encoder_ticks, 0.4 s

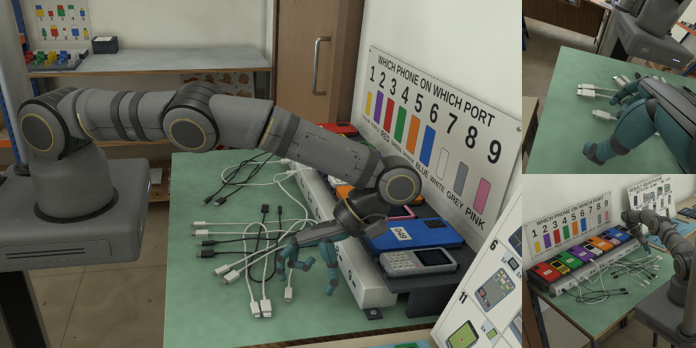R joints 28 74 17 38 154 -111 21, 449 -226 32, -19 -32 -93, -86 50 0, 43, tips 13 0 102, 13 76 101, 5 37 63. Torso joints 564. Base. Camera 298 -731 502, 14 88 -46, 99 -14 1
2361,2889,2237,2475,3796,782,2284,43,13,0,102,13,76,101,5,37,63,564,0,0,2048

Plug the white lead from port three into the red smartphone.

2386,2806,2303,2636,3762,831,2333,18,14,18,91,14,58,91,5,37,63,565,0,0,2048
